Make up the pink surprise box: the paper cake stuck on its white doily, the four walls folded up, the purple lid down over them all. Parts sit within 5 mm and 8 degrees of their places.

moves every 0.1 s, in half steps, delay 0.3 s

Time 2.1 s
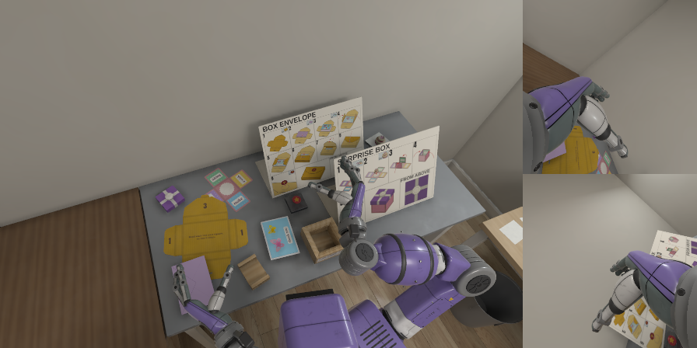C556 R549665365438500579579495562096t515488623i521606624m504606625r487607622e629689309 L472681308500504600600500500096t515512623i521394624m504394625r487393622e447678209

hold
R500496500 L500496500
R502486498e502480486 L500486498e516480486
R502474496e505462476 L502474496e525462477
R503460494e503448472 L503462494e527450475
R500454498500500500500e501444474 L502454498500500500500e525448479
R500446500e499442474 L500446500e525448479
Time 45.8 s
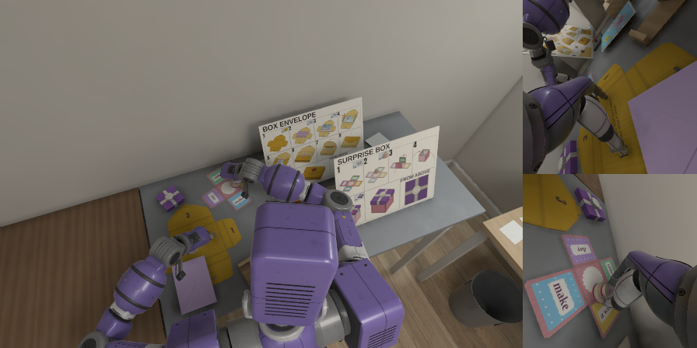C556 R480759422512594532407500537012t514529624i515566625m507545563r490543556e564718368 L451764359481594529417500444070t517511623i516396624m507456575r490459566e403729270

R489490491500472500500 L464414497500492500500t499488500i500511500
R487492489500472500500 L437426495500492500500i500511500
R485496487498472500500 L415444493500492500500t500492500i500505500m500500499
R483498485498474500500 L403468492500490500500t501481498i501516499m500500497r500500498
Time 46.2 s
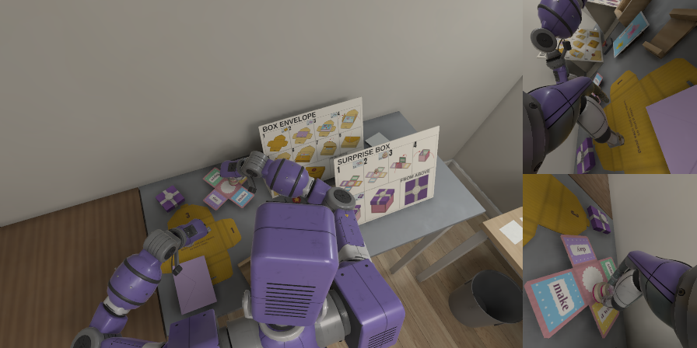C556 R479755421506594534401500516012t514529624i515566625m507545563r490543556e565715368 L449748359480594528419500441047t516494624i515408626m507456575r490459566e401724273

R483500485500474500500e490496501 L395484491500490500500t500499500i500502500m499500500r500501500
R489502491500484500500e496494502 L395494491500490500500t500497500i500507499m499500500e490462451
R498502496 L395500491500488502500t500508501i499496500m500500501r500500501
L393500491500488502500
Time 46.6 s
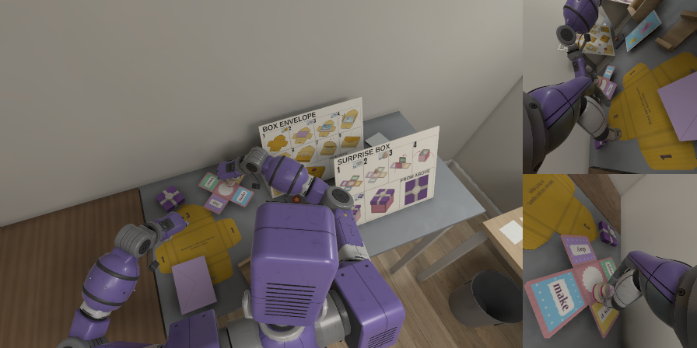C556 R475753418498594534400500493012t514529624i515566625m507545563r490543556e562715368 L430736357478594527424501435022t515477624i516424625m507456573r490459565e396713264

L393500489500490500500
Rt502514496 L393502489500490500500t500502500i500499500
L393500491500488502500
L395502491500488502500
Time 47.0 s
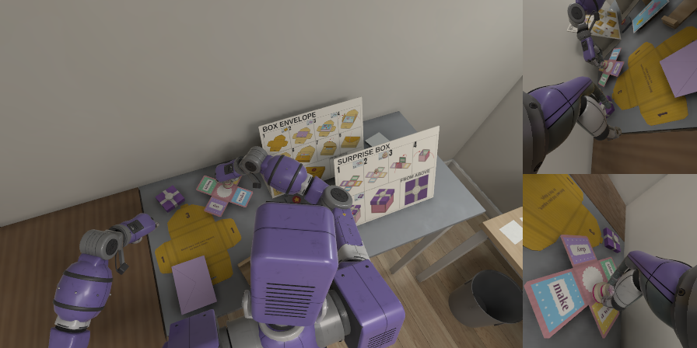C556 R474754417496594534401500489012t514529624i515566625m507545563r490543556e562714369 L410735355476594525429500430029t515483624i515422625m506456574r490460566e395708258

L393500491500490502500
L393500491500490502500
L395500491500490502500
L399500493500490502500
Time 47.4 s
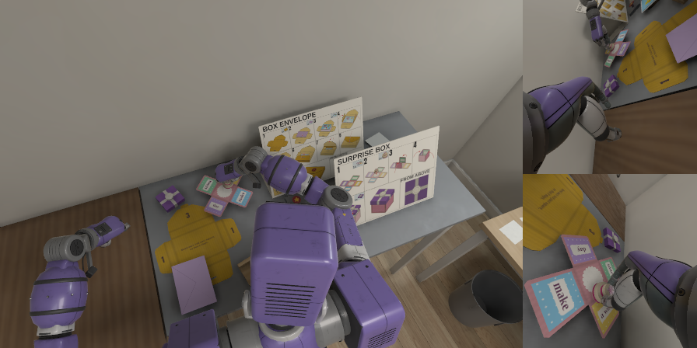C556 R474754417496594534401500489012t514529624i515566625m507545563r490543556e562714369 L383735353474594523435501424031t515485624i515421625m506456574r490460566e395707257

L407500494500492502500
L417500493498494502500
L435500495498494502500
L466500499
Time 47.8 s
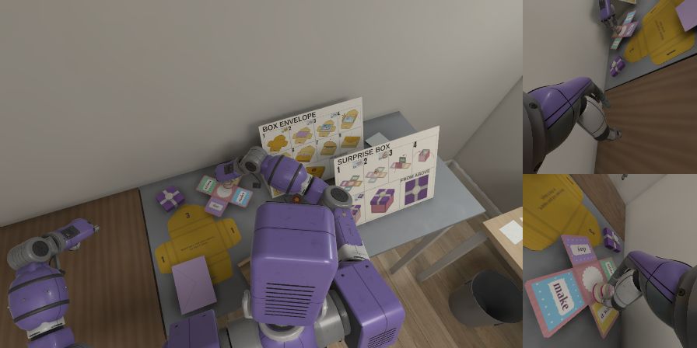C556 R474754417496594534401500489012t514529624i515566625m507545563r490543556e562714369 L361735351472593522440501420031t515485624i515421625m506456574r490460566e395709265

hold
hold
L500500500
R500500502
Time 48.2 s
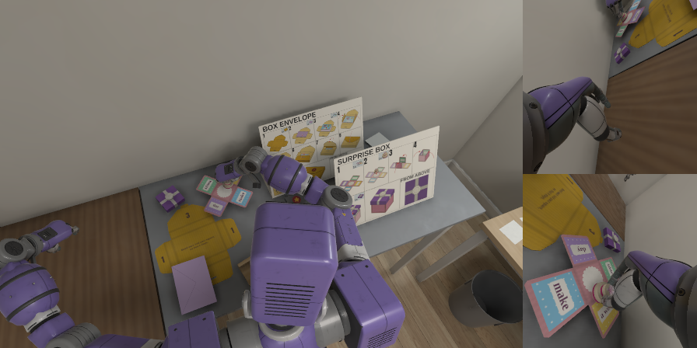C556 R474754418496594534401500489012t514529624i515566625m507545563r490543556e562714369 L350735350471594521443501418031t515485624i515421625m506456574r490460566e395708271

R509504507500510500500
R517506513500520500500
R521508514500524500500
R519508514500524500500
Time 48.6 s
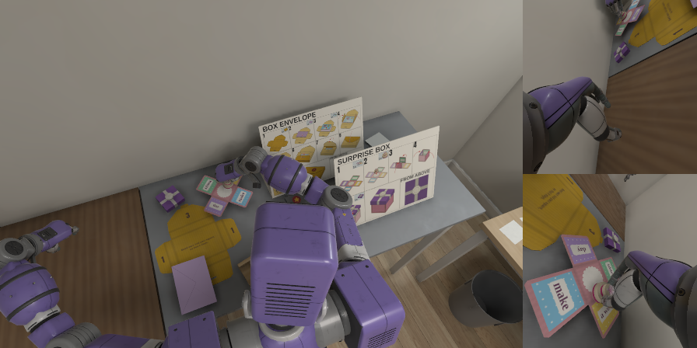C556 R474754418496594534401500490012t514529624i515566625m507545563r490543556e562714369 L350736350471593521443500418031t515485624i515421625m506456574r490460566e395708271

R519508514500524500500
R519508514500524500500
R519514512500520500500
R517520511500514500500
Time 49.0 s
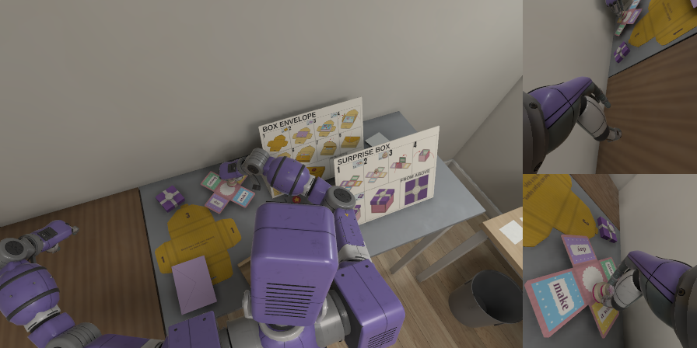C556 R479755421503594534400500507012t514529624i515566625m507545563r490543556e566715368 L350735350471593521443500418031t515485624i515421625m506456574r490460566e395708271

R511520507
R504518504502502500500
R500510500506500496500
R498504496507500493500
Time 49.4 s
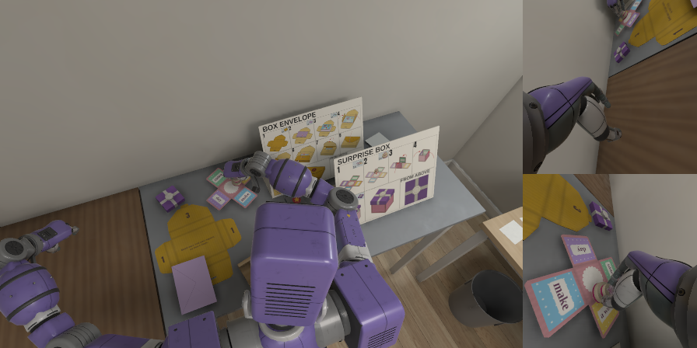C556 R482758423507594533402500519012t514529624i515566625m507545563r490543556e567716368 L350735350471593521443500418031t515485624i515421625m506456574r490460566e395708271

R496498496509500491500
R496498496509500491500
R496498496509500491500
R496500496509500493500
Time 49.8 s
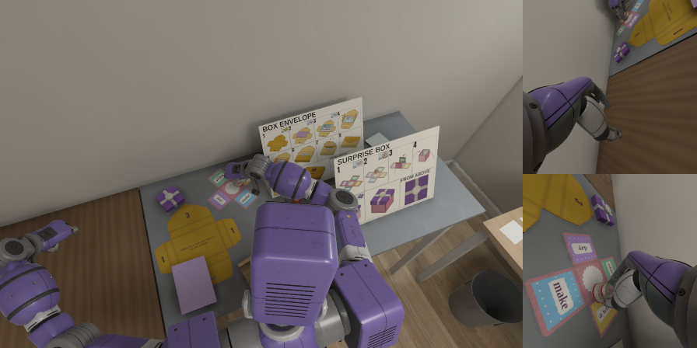C556 R483760424509593536402502520012t514529624i515566625m507545563r490543556e567717368 L350735350471593521443500418031t515485624i515421625m506456574r490460566e395708271

R498500496506500496500
R500498498t503514496i502488497
R500492502496500502500
R502488502494498504500
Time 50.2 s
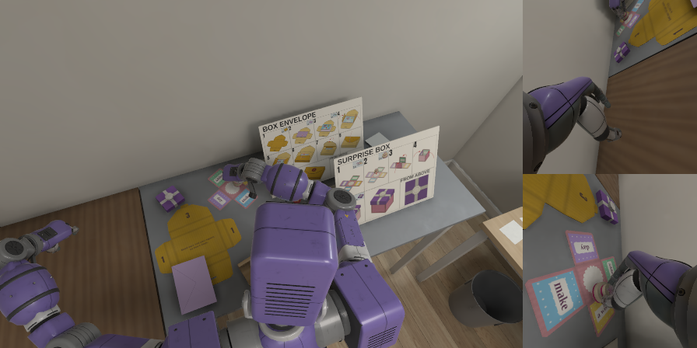C556 R482760423515589543402506521012t514529624i515566625m507545563r490543556e566717368 L350735350471593521443500418031t515485624i515421625m506456574r490460566e395708271

R504482502494488504500
R502480502494478504500
R500480500494472503500
R497484494494470503500
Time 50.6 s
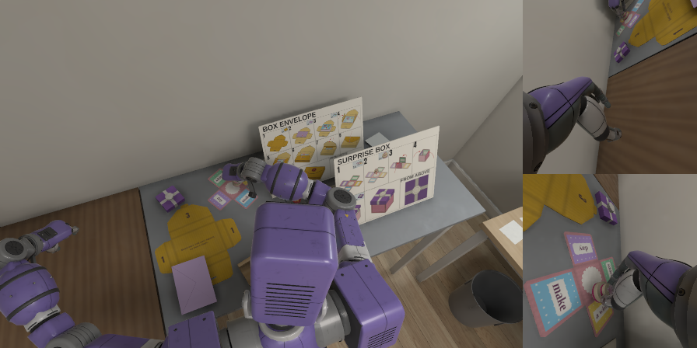C556 R482758423513590541402506519012t516529624i515566625m507545563r490543556e567716368 L350735350471593521443500418031t515485624i515421625m506456574r490460566e395708271

R495490490494470503500
R493494489494472503500
R491496487494472503500
R489498487494472503500
